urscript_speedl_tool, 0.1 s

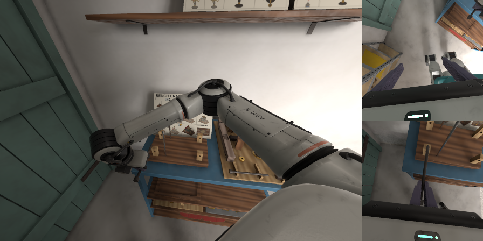R -167 453 300, 5 93 37, 99 0 -12, 9. L -318 254 -21, 0 100 0, 84 0 55, 128. Base. Head -33 35. Camera 601, 0 58 82, 100 0 0

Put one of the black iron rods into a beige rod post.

speedl(in_tool([-0.075, 0.002, 0.185, 0.00, 0.00, 0.00]), a=5) # right
rq_move(255) # right
speedl(in_tool([0.000, 0.000, 0.000, 0.00, 0.00, 0.00]), a=5) # left
rq_move(0) # left
set_base([0.000, 0.000, 0.00])
set_head([0.00, 0.00])
